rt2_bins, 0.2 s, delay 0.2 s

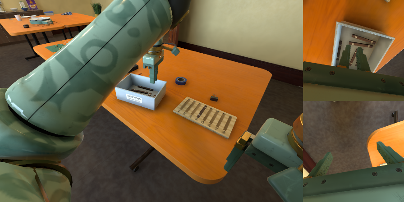R 438 -2 887, 0 -1 -100, 0 100 -1, 110. L 604 459 837, -1 0 -100, -91 -42 1, 16. Camera 241 64 1147, 52 58 -63, 75 -66 0

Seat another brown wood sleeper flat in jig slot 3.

0 128 128 128 128 128 128 0 123 143 127 128 128 132 217
